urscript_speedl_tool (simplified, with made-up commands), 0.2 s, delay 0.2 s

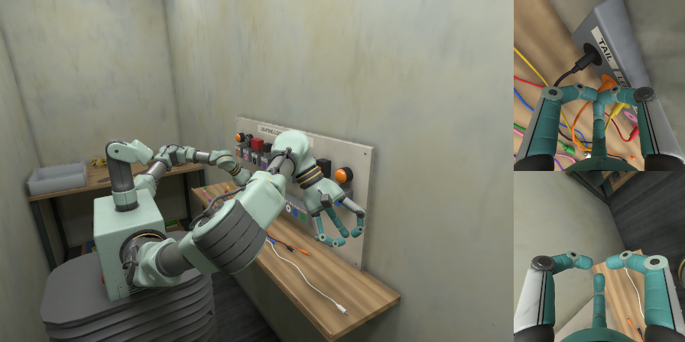R 194 355 564, 50 81 -30, -69 59 42, 23, tips 0 -19 133, 17 9 133, -17 9 132. L -29 540 1323, 55 78 28, 69 -62 36, 1, tips 0 5 129, 9 -5 133, -8 -6 133. Base. Camera 640, -1 31 95, 100 4 0

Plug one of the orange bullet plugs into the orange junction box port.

right: speedl(in_tool([-0.004, -0.001, 0.003, 0.00, 0.00, 0.00]), a=5)
right: rq_move(214)
right: set_thumb([0.000, 0.000, 0.000])
right: set_index([0.000, 0.000, 0.000])
right: set_middle([0.000, 0.000, 0.000])
left: speedl(in_tool([-0.002, -0.049, -0.025, 0.00, 0.00, 0.00]), a=5)
left: rq_move(255)
left: set_thumb([0.000, 0.000, 0.000])
left: set_index([0.000, 0.000, 0.000])
left: set_middle([0.000, 0.000, 0.000])
set_base([0.000, 0.000, 0.00])
